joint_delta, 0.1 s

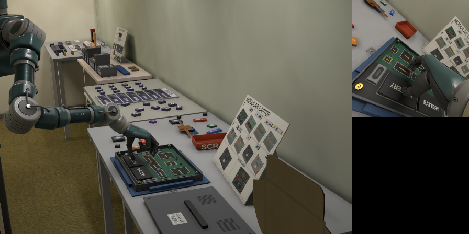R joints -42 34 24 114 17 -44 36, 313 -452 46, 9 -5 -99, 86 -49 10, 61, tips 14 8 124, 24 84 125, 6 84 125, -10 40 62, -21 39 58. Torso joints 812. Base. Camera -902 -1751 704, 71 65 -28, 67 -74 -4

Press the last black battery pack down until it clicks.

R510491487475489520496499t501502500i500500500m500499500r500500501l500500501 B500500500
